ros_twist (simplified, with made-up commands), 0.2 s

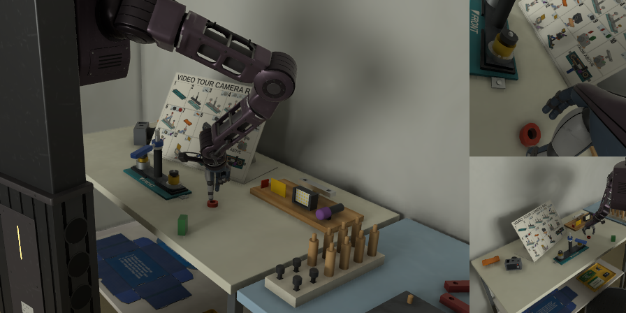R 332 -158 43, 0 0 -100, 88 48 0, 48, tips 13 9 105, 20 70 106, 5 69 105, -8 34 55, -18 33 50. Base. Camera -731 -972 636, 77 54 -34, 58 -81 3

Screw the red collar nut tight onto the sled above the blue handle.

twist: {linear: {x: 0.003, y: -0.003, z: -0.066}, angular: {x: 0.00, y: 0.00, z: 0.00}}
gripper: {position: 0.046}
thumb: {thumb_x: 0.000, thumb_y: 0.010, thumb_z: 0.000}
index: {index_x: 0.000, index_y: -0.010, index_z: 0.000}
middle: {middle_x: 0.000, middle_y: -0.013, middle_z: -0.002}
ring: {ring_x: 0.000, ring_y: 0.000, ring_z: 0.000}
little: {little_x: 0.000, little_y: 0.000, little_z: 0.000}
cmd_vel: {linear: {x: 0.000, y: 0.000}, angular: {z: 0.00}}
